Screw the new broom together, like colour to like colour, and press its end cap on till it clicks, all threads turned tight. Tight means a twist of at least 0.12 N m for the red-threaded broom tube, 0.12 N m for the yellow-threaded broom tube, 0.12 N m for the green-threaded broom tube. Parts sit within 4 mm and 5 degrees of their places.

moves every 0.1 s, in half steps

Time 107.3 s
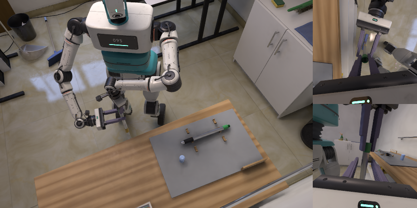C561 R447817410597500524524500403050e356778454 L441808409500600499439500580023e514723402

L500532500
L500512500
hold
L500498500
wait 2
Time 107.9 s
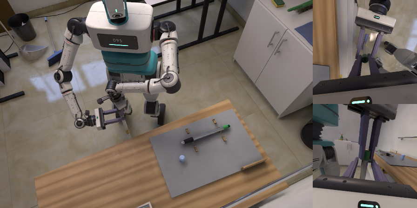C561 R447817410597500524524500403050e357778454 L441813409500600499439500580023e514726403

hold
hold
L500494500
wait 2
R500500500500500500460
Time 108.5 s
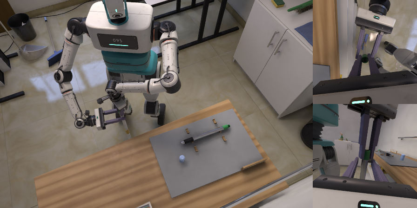C561 R447817410597500524524500403050e357778454 L441812409500600500439500580023e514726403

R500500500500500500460
R500500500500500500460
R500500500500500500460
R500500500500500500477
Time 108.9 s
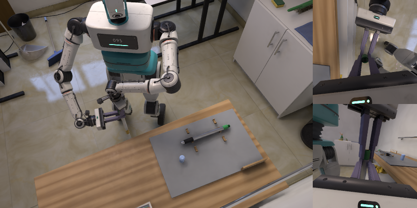C561 R447817410597500524524500403021e357778454 L441812409500600499439500580023e514726403

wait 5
L500498500500500500533
hold
hold
hold
hold
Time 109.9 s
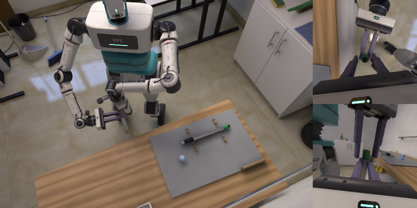C561 R447818410597500524524500403020e357778454 L441812408500600499439500580056e514726403

R500496500
L500496500500498500500
L500480500500490500500
L503462500500480500500
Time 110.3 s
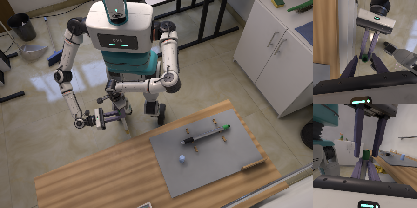C561 R447817410597500524524500403020e357778454 L441810408500600499437500577056e514725402

L511442499501466498500
L527434497501452498500
L557452489501442496500
L587480486501436493500e575478512
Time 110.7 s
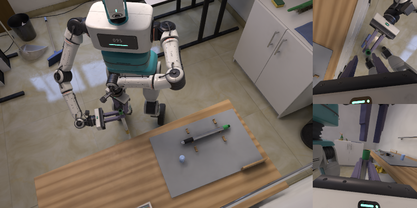C561 R446817410597500524524500403020e357778454 L448798407501600500414501552056e521719403

L606502479502436491500e585490518
L616514476501436490500e590498525
L622522479501434490500e593502533
L620520478499434489500e585504537
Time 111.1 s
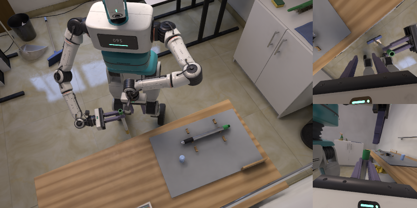C561 R447817410597500524524500403020e356778454 L469800403506600502401506510056e541718409

L622520476498436487500e582504543
L622520476495436488500e574504546
L619520476495436488500e571504549
L619518476495436488500e563506550
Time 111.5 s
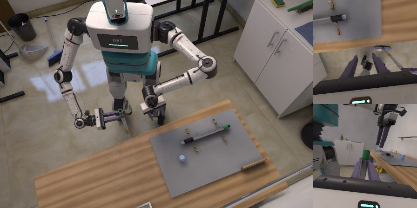C561 R447817410597500524524500403020e356778454 L499805397513599505412514455056e559719419

L622520476493436486500e553508549
L622520476492438485500e549506548
L620516475491438486500e543508545
L622518476491436486500e534506543
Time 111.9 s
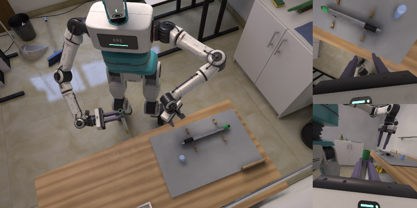C561 R446817410597500524524500403020e357778454 L526809392519598508445517418056e570720431

L620520478489438485500e527506536
L619518476488438484500e523506531
L620518475486438485500e517506526
L619518476485440484500
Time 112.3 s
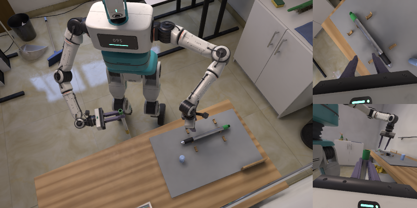C561 R447817410597500524524500403020e356778454 L553813387525596510492513401056e576722438

L613518477485442484500
L601516479486448485500
L574510485489462488500
L545506491494478492500
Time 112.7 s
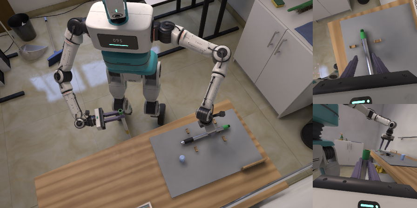C561 R447817410597500524524500403020e356778454 L575817383531594512531502405056e577724440

L521502494495490496500
L505502497
hold
hold
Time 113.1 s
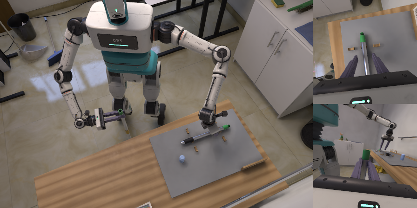C561 R447817410597500524524500403020e356778454 L578817382532594512535500407056e577724440

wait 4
L500502500
hold
hold
L502502501500500500488
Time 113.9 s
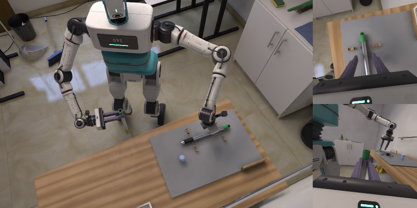C561 R447817410597500524524500403020e356778454 L578818382532594512535500406056e577724440

L503512503
L509524505
L512534505
L514538505
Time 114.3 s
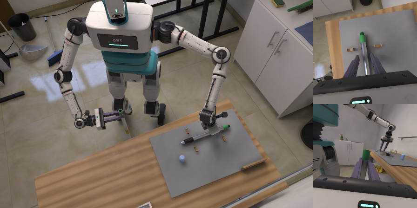C561 R447817410597500524524500403020e356778454 L579822383532594512535500406044e576726439

L512530505
L506518502
L503508500
Le498496496
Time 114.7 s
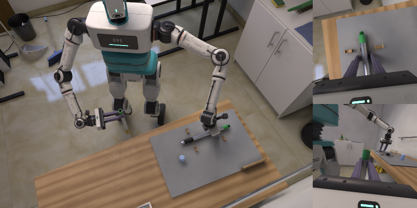C561 R447817410597500524524500403020e356778454 L581827383532594512535500406044e576727439

hold
hold
hold
L500500500500500500460
L500500500500500500460
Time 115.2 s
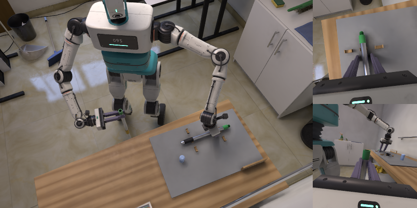C561 R447817410597500524524500403020e356778454 L581827383532594512535500406044e576727439

L500500500500500500460
L499500502500500500462
hold
hold
L502498501
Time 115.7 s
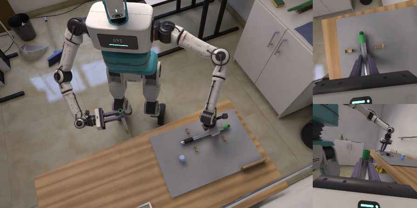C561 R447817410597500524524500403020e356778454 L581827383532594512535500406020e576727439

L502486501
L500470500
L492450501500500503500
L476436503499502507500
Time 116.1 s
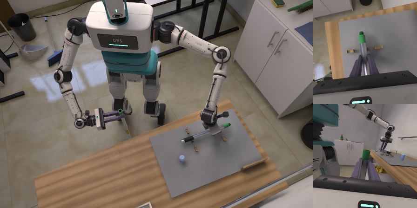C561 R447817410597500524524500403020e356778454 L581823383532594512535500406020e577725441

L447438509498504517500
L416448514499506526500
L389460518498508533500
L372466521497510540500e513492522
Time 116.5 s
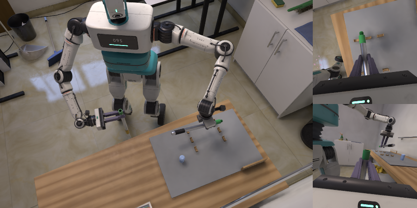C561 R447817410597500524524500403020e356778454 L563809386515599509530504405020e581722447

L368468523496510544500e510492522
L367466522496510544500e507496517
L366464523497510543500e504500511
L364464522496512544500e502500507
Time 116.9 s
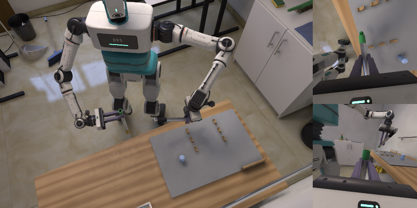C561 R447817410597500524524500403020e357778454 L534801391484599506520509402020e582721451

L367464522496510544500e502502504
L368462523496510544500e498502499
L367460525496510544500e499502492
L366460523496510544500e495504488
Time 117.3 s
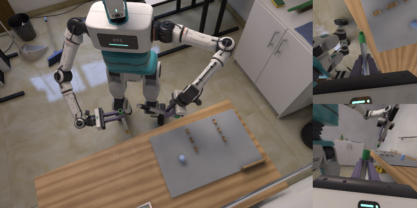C561 R447817410597500524524500403020e357778454 L505793396454589505509510401020e582721451

L366460523496510544500e491506479
L368460523496510544500e488506474
L370458525496510544500
L370458525496510544500
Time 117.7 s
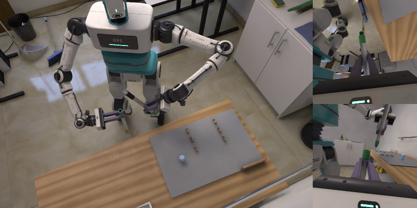C561 R447817410597500524524500403020e356778454 L476784402429570508497508400020e580723445

L370456525496510544500
L373458524496510541500
L382466522496508539500e462534449
L398476520495508536500e460544455
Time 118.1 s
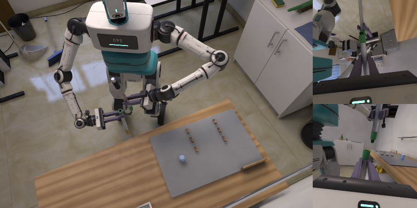C561 R447817410597500524524500403020e356778454 L449775408412546512488503401020e573729434

L429498512497504524500e468546470
L461518506500502516500e478538483
L483524501e490524494
L494522500e496516499
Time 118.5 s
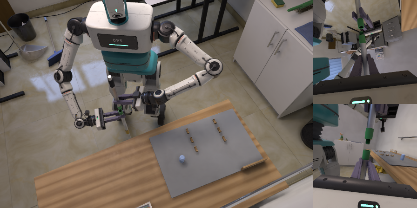C561 R447817410597500524524500403020e356778454 L438777409407534515484500401020e568737430

hold
L500504500
hold
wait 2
L498502499
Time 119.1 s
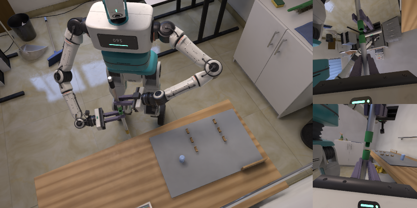C561 R447817410597500524524500403020e356778454 L438779409407534515485500401020e567738430

L497504497
L497504497
L498506499
L500508500
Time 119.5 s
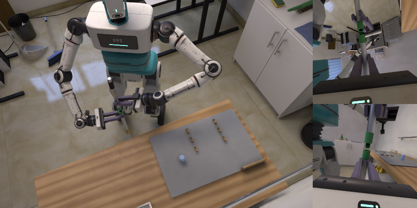C561 R447817410597500524524500403020e356778454 L438780409407534515484500401020e567738429

L500508500
L500508500
L500506500
L500506500
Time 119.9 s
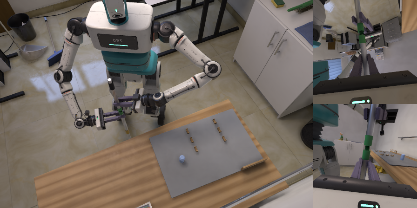C561 R447817410597500524524500403020e356778454 L438781409407534514485500401020e567740430

L500506500
L500506500
L502508501498502499500
L502506501498514499500
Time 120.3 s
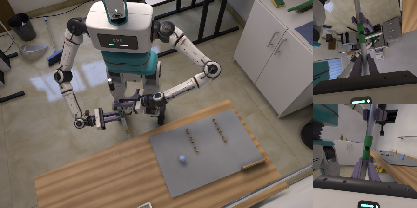C561 R446818410597500524524500403020e357778454 L438782409407534515484500401020e566740430

L500506503498530499500
L500506503498536499500
L502506504498536499500
L503504503498536499500
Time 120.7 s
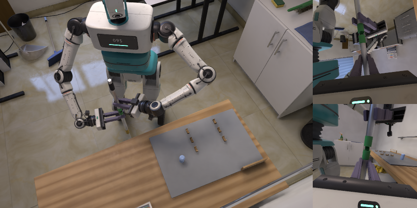C561 R446818410597500523523500403020e357779454 L438782410414534538460500408020e558743423

L503506503498536499500
L503506503498534499500
L503506503497534500500
L503506503497536500500
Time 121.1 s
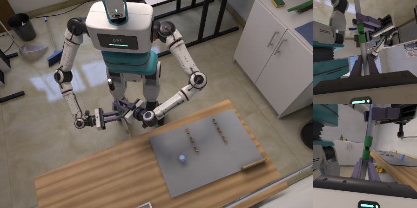C561 R447817410597500523523500403020e357778454 L438782410425534557439500421020e546745415

L503506503498534499500
L502502501498520499500
L502498501e489508498
L502494501e500510503
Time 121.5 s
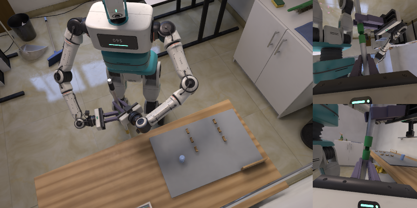C561 R447817410597500524524500403020e357778454 L439782411438534571425500434020e537745411

L501492498e500508503
hold
hold
hold
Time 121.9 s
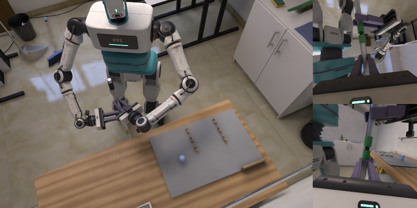C561 R447817410597499524524500403020e357778454 L439781411438535571425500434020e537747412

hold
L500500500500500500500
hold
hold
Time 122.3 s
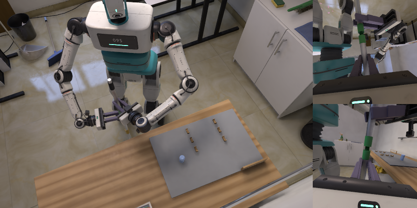C561 R447817410597500524524500403020e357778454 L439782411438534571425500434020e537747412

hold
L500498500500500500531
hold
hold
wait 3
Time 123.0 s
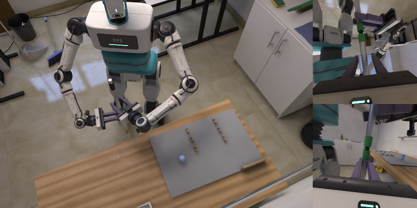C561 R447818410597500524524500403020e357778454 L439781411438534571425500434051e537747412

L503500500498500499500
L500484500494500495500
L500464500488500489500
L500440500477500480500
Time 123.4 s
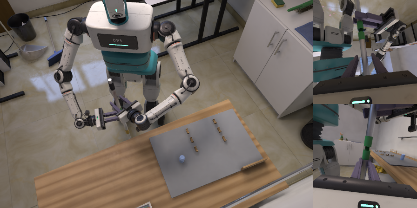C561 R447817410597500524524500403020e357778454 L439777411439540569425500434051e538743411

L501416498468500472500e510404482
L501400498462502467500e496380480
L503394500459502465500
L504392498459500465500
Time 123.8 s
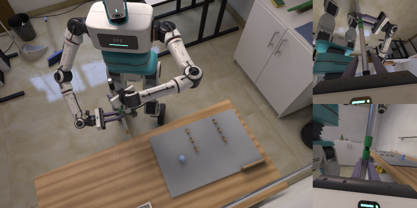C561 R447817410597500524524500403020e357778454 L439757411453570554425500434051e538719407

L504392495461496463500
L503410497473482461500e454384510
L503434497486462458500e462398520
L503466497499436459500e472424520
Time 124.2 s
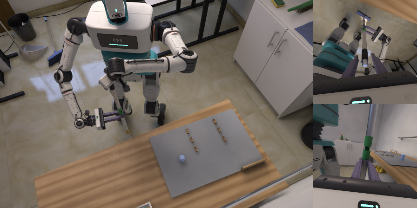C561 R446817410597500524524500403020e357778454 L440737410472591531436507423051e529694409

L501490498510414461500e482444521
L501502498513402464500e487452521
L501504498512396465500
L502506501512394468500e488450526
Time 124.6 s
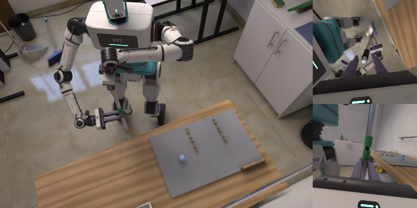C561 R447817410597500524524500403020e357778454 L440736409481596521506523403051e525683414

L500506500509394471500
L501504498507394471500e481450531
L501506498505392473500
L500506500503392476500e476452537
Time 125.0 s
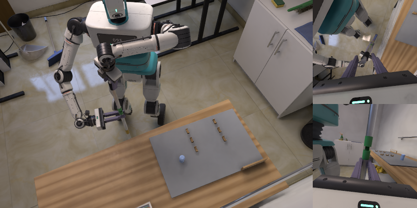C561 R447817410597500524524500403020e357778454 L441737409488598514579518441051e521672421

L500506500500392479500
L501504498499390480500e473454543
L501504498498390485500e477470530
L501504498496396486500e484488512
